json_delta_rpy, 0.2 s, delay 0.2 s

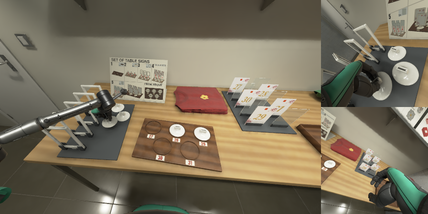R 239 -471 455, 1 0 -100, 98 -21 1, 22, tips 15 28 124, 24 65 125, 6 65 125, -10 40 66, -21 39 59. L 506 334 78, 0 0 -100, -52 -85 0, 8, tips 15 -35 125, 24 -59 125, 6 -58 126, -10 -41 58, -21 -40 53. Base. Head 4 41. Camera 98 7 566, 73 6 -68, 8 -100 0

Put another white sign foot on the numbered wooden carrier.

{"left": {"position": {"x": 0.2, "y": -25.2, "z": 1.9}, "rotation": {"roll": 0.1, "pitch": -0.1, "yaw": -8.3}, "grip": 0.00, "ring": {"ring_x": -0.4, "ring_y": -0.7, "ring_z": -1.0}}}
